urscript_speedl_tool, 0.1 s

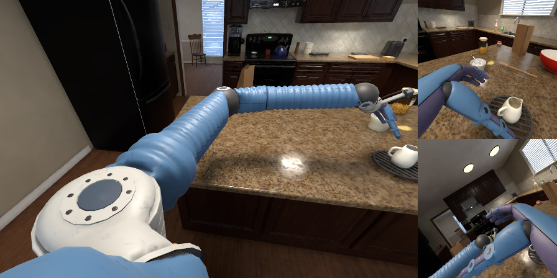R 534 119 307, -55 6 83, 80 -24 55, 116, tips 15 -27 139, 23 111 142, 6 111 142, -11 112 137. L 723 369 584, 62 70 -36, -53 4 -85, 116, tips 15 27 138, 23 -111 142, 6 -111 142, -11 -111 138. Head 54 34. Camera 548, -1 58 82, 100 2 0

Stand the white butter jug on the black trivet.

speedl(in_tool([-0.003, 0.003, 0.002, 0.00, 0.00, 0.00]), a=5) # right
rq_move(0) # right
set_thumb([0.000, 0.000, 0.000]) # right
set_index([0.000, 0.000, 0.000]) # right
set_middle([0.000, 0.000, 0.000]) # right
set_ring([0.000, 0.000, 0.000]) # right
speedl(in_tool([0.000, 0.000, 0.000, 0.00, 0.00, 0.00]), a=5) # left
rq_move(0) # left
set_thumb([0.000, 0.000, 0.000]) # left
set_index([0.000, 0.000, 0.000]) # left
set_middle([0.000, 0.000, 0.000]) # left
set_ring([0.000, 0.000, 0.000]) # left
set_head([0.00, 0.00])
